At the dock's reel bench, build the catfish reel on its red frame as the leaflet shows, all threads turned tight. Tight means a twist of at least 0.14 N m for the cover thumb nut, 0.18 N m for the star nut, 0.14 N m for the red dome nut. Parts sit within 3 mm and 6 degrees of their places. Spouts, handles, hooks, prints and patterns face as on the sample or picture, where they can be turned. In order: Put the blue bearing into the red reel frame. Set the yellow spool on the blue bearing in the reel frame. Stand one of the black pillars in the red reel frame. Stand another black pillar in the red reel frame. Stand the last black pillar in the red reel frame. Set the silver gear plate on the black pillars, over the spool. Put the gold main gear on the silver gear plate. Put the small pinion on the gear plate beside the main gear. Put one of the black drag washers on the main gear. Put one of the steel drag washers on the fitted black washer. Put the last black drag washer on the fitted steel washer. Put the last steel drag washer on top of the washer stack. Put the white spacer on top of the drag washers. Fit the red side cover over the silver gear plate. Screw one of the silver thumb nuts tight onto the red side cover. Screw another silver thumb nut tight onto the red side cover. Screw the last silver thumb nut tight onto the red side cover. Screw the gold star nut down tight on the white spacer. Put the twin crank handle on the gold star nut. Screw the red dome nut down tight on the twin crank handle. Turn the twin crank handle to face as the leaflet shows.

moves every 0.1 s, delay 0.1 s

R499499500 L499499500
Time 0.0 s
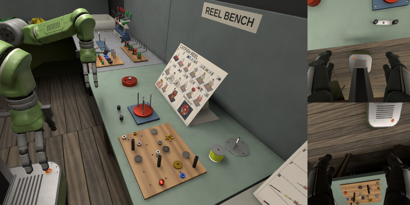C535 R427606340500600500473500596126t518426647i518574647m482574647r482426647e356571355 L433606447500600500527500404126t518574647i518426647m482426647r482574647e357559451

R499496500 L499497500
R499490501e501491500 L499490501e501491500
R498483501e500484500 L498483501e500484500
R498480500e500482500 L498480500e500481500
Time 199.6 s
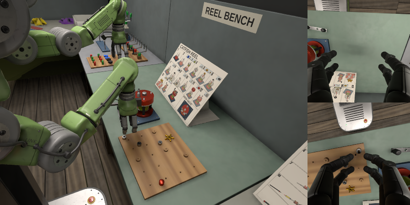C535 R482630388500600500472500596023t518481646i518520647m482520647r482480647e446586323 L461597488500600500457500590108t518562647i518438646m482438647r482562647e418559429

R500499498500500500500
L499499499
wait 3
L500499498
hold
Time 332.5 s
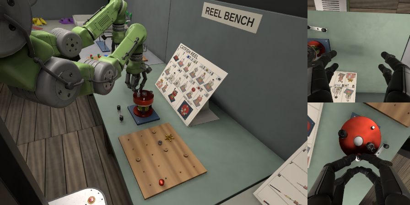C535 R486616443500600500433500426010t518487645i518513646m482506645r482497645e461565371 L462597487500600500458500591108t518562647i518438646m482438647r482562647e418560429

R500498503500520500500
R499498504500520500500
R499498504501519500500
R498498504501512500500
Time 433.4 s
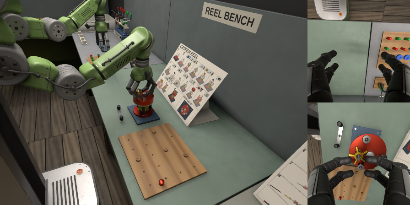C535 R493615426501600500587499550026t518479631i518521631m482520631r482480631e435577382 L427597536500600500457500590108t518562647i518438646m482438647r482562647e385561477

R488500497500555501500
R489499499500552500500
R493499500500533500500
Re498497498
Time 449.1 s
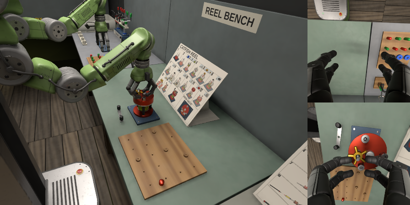C535 R494616426500600500584500554026t518479631i518521631m482520631r482480631e436579382 L427597536500600500457500590108t518562647i518438646m482438647r482562647e385561477

R498500498500507500500i500497498
R496500497500516500500t501501500e498499498
R494499496500524500500
R493499497500528500500i500496498
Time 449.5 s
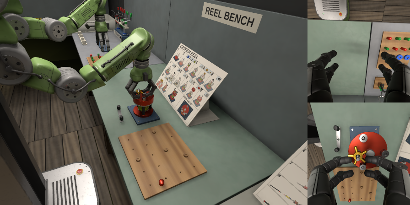C535 R493616426500600500592500539026t519479631i518522631m482520631r482480631e435579382 L427597536500600500457500590108t518562647i518438646m482438647r482562647e385561477

R493499498500527500500
R496499499500517500500
R498499499t500501499i500495498
hold
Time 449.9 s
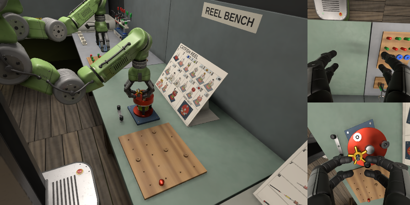C535 R491616425500600500599500510027t519479631i518522631m482520631r482480631e434581381 L427597536500600500457500590108t518562647i518438646m482438647r482562647e385561477

Rt500502499i500494498
R499499499500500500500t500500499i500496498m500502500r500498500
R500497499500494500500t500499499
R501494500500489500500
R501492500500490500500
R500493499500495500500t499499501i500498499
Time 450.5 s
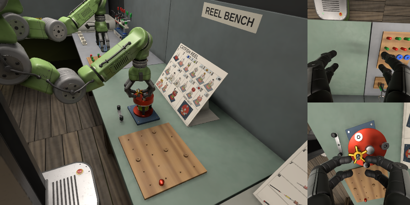C535 R492615425500600500598500519026t519478630i518521630m482522631r482478631e434579381 L428597536500600500457500590108t518562647i518438646m482438647r482562647e385561477

R500495498i500502500e500493499 Le501501501
Ri500503501e500496499
Ri500503501
Ri500502501
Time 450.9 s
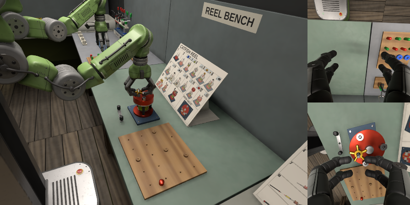C535 R492613425500600500597500523026t518477631i518520629m482522631r482478631e434577381 L427597536500600500457500590108t518562647i518438646m482438647r482562647e385561477

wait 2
Li500499500m500499500r500501500
Lt500503500i500496500m500496500r500504500
Lt500508500i500492500m500492500r500508500
Lt500508500i500490500m500490500r500510500
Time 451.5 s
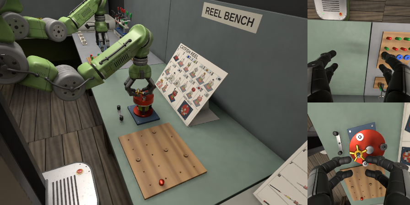C535 R492613425500600500597500523028t518477631i518522630m482522631r482478631e434577381 L427597536500600500457500590112t518564647i518436646m482435647r482564647e385561477

Lt500507500i500492500m500492500r500508500
Lt500505500
hold
hold
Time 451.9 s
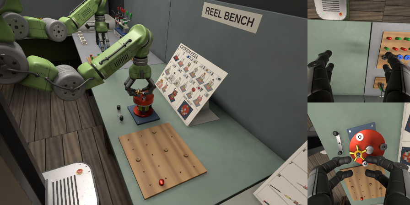C535 R492613425500600500597500523028t518477631i518522630m482522631r482478631e434577381 L427597536500600500457500590126t518574647i518426646m482426647r482574647e385561477

hold
R499491499 L502499495500502500500t500493500i500506500m500506500r500495500
R500482498500498500500 L504498491500504500500t500488500i500512500m500512500r500489500
R502475489500492500500 L508497485500506500500t500489500i500512500m500511500r500489500
R506472477500485500500 L512496480500509500500t500491499i500511499m500510499r500489499
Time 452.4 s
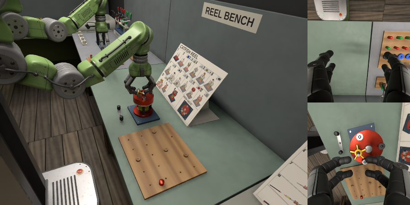C535 R492609425500600500597500524028t518477631i518522630m482522631r482478631e434574382 L429597534500600500460500592119t518568647i518432647m482432647r482568647e385561476

R510475464501477500500 L516496474500512500500t500494500i500512500m500511500r500489500
R513482455500470500500 L519495470500515500500t500494500i500512500m500511500r500489500
R514487450500466500500 L521496466500516500500t500495500i500513500m500512500r500488500
R514490451500465500500 L522495465500516499500t500493500i500512496m500511499r500489499
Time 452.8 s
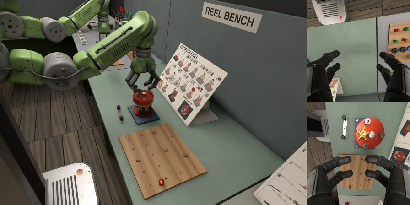C535 R496599411500600500584500554028t518477631i518522630m482522631r482478631e433564376 L435596524500600500476500597095t518558647i518447647m482446647r482554647e386560472

R514491451499465500500 L523495466500517499500t500493500i500512491m500511494r500489494
R513492452499465499500 L522496466500517500500t500492500i500513485m500512489r500488488
R512492452499465499500 L521496466500517500500t500491498i500512488m500513485r500487485
R512492452499465500500 L519496465499517500500t500491494i500511492m500511489r500489489
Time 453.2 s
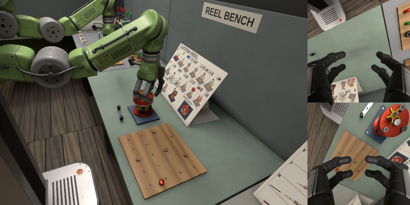C535 R503595390500600501546499589028t518477631i518522630m482522631r482478631e433558369 L446594510500600501501499600069t518549647i518464638m482461642r482539641e387559467

R512492452499465500500e509493489 L518495464499517500500t500491491i500510498m500510494r500490495
R512492453500465500500e511499488 L517496463499517500500t500490488i500506500m500510499r500490499
R511495454500466500500e512499488 L516496463499517499500t500488489i500505500m500505500r500495500
R509498457499468499500e510499488 L514496463500517499500t500490493i500505500m500505500r500495500
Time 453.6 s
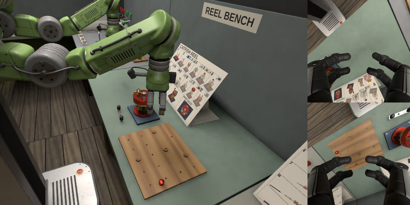C535 R509592370500600501496499600028t518477631i518522630m482522631r482478631e436554364 L454593494499600500527500596045t518537638i518476631m482474631r482526631e390557463

R506504467499475499500 L512496462500517499500t500492497m500505500r500496500
R503507479499484499500 L510496461499517500500t500493499
R501505490499492500500 L508497461499517500500t500494500
L507497461499517500500
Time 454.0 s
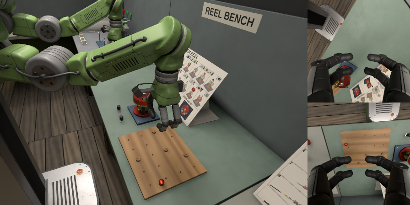C535 R512594355500600501460499592028t518477631i518522630m482522631r482478631e439554360 L461591478500600501551500586028t518525631i518480631m482480631r482520631e391555458

R499499500 L505497461499517500500t500496500
L504497460499517500500t500499499i500504498m500504498r500495498
L503497460500517499500t500499500i500501500m500500499r500499500
L503497460500517499500t500499500m500499500
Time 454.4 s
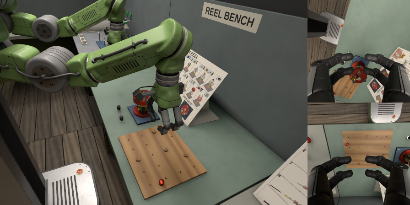C535 R513594354500600500458500591028t518477631i518522630m482522631r482478631e439554359 L464590461499600500571500571022t518520631i518481631m482482631r482519631e392554454

L502500460499517500500i500498501
L502504461499516500500
L502513464499515500500i500499500r500501500
L502521468499514500500
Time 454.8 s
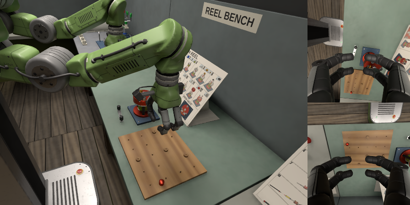C535 R513594354500600500458500591028t518477631i518522630m482522631r482478631e439554359 L466590443500600501586500551022t518519631i518481631m482481631r482518631e393554449

L501528474499511500500
R498499501 L500534480499508499500e500518495
L499538485500506499500e496517497
L499539489500505499500
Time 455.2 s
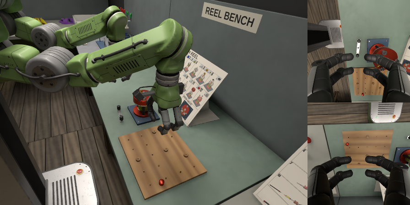C535 R513594354500600500458500591028t518477631i518522630m482522631r482478631e439555359 L467602431499600500594501535022t518519631i518481631m482481631r482519631e394561445

L499539494
L500536497499501499500
L499531499
L499523500
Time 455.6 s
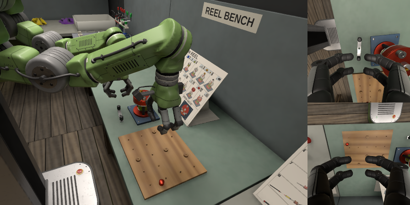C535 R512594354500600500458500591028t518477631i518522630m482522631r482478631e439555359 L467619428499600501595500530022t518519631i518481631m482481631r482519631e393569445

L498512501
hold
L498500501500501500500
hold
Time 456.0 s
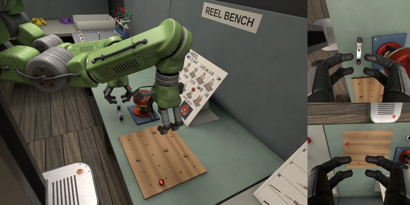C535 R513594354500600500458500591028t518477631i518522630m482522631r482478631e439555359 L467626427500600500595500530022t518519631i518481631m482481631r482519631e392572445

L499499500
hold
hold
R499498502 L498499502
L498499503
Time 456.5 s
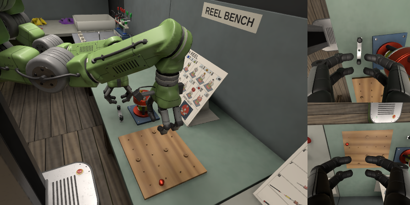C535 R513594354500600500458500591028t518477631i518522630m482522631r482478631e439555359 L467626427500600500596500529022t518519631i518481631m482481631r482519631e393572445

hold
R498499501
L499500500
hold
L499505500e500508500
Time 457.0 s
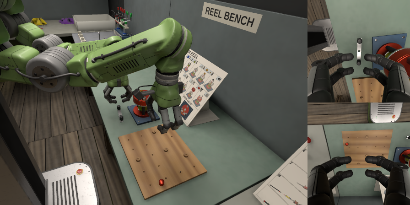C535 R512594355500600500458500591028t518477631i518522630m482522631r482478631e439555360 L467626428500600500596500529022t518519631i518481631m482481631r482519631e392572445

L499515500e500511500
L500527500
L501535499
L500537499
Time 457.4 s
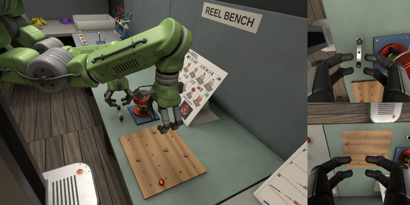C535 R512594355500600500458500591028t518477631i518522630m482522631r482478631e439555360 L467632428499600500596500529022t518519631i518481631m482481631r482519631e393575445

L499532500
L499524500
L499515501
L498509501
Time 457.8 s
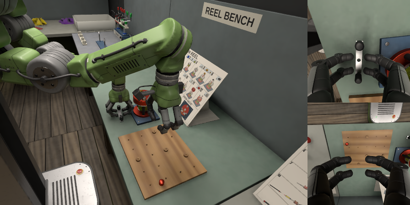C535 R513594355500600500458500591028t518477631i518522630m482522631r482478631e439555360 L468646427499600500596501529022t518519631i518481631m482481631r482519631e393580445

hold
L499500500
hold
hold
